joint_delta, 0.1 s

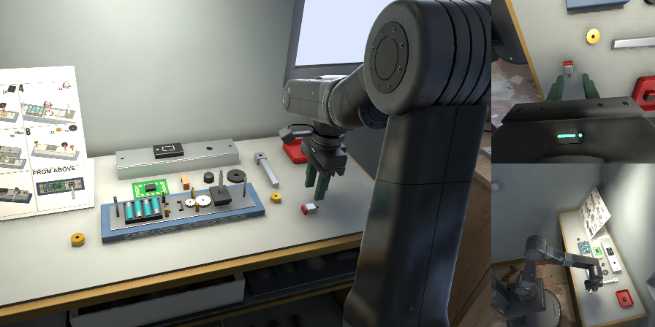R joints 8 28 86 0 67 -98, 513 -130 67, 0 0 -100, 100 0 0, 36. Torso joints 333. Base. Camera -51 255 587, 76 -29 -58, -31 -95 7

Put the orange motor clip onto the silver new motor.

R496488521501494504500 B500500500
